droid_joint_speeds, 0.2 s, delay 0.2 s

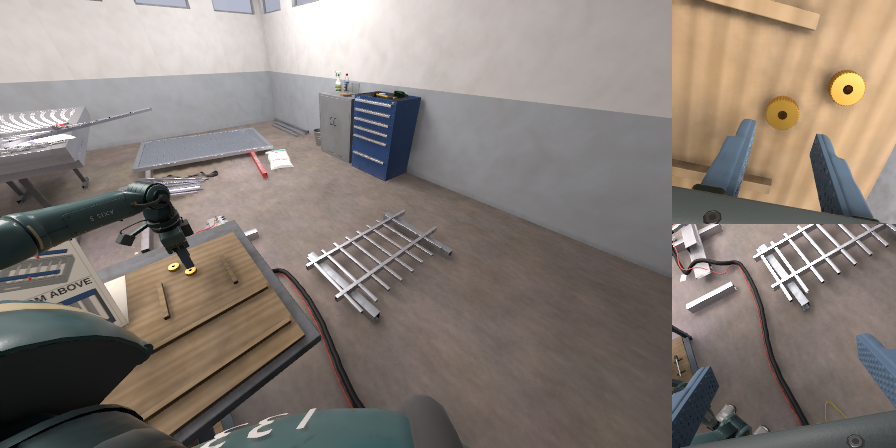R joints -7 55 51 123 -81 100 -19, 348 -391 289, 53 48 -70, 64 -77 -5, 110. L joints 53 81 -64 77 -93 78 143, 398 577 69, 0 0 -100, 52 85 0, 44. Torso joints 457. Base. Camera 111 28 538, 75 26 -61, 32 -95 0

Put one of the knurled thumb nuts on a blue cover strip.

[0.00, 0.00, 0.00, 0.00, 0.00, 0.00, 0.00, 0.00, -0.09, -0.07, -0.04, -0.10, 0.00, -0.14, -0.03, 0.96, 0.000, 0.000, 0.000, 0.00]
